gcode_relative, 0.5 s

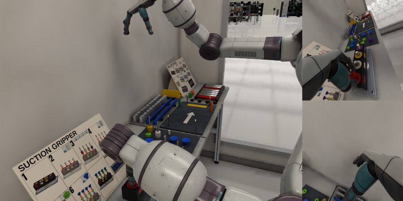R 837 -53 582, 0 0 -100, 100 0 0, 119, tips 21 -14 152, 30 130 154, 6 130 155. L 626 456 110, 0 0 -100, -47 88 0, 22, tips 22 -38 152, 33 -81 154, 8 -79 154. Base. Camera 261 1032 670, 40 -84 -36, -91 -42 -4

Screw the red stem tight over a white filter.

T2 G91 G1 X-0.2 Y-0.8 Z-0.2 A0.6 B0.0 C25.2 S26.0
T2 M100 (thumb) 0.0 8.7 0.7
T2 M100 (index) 0.2 -4.2 0.3
T2 M100 (middle) -0.3 -4.9 1.4
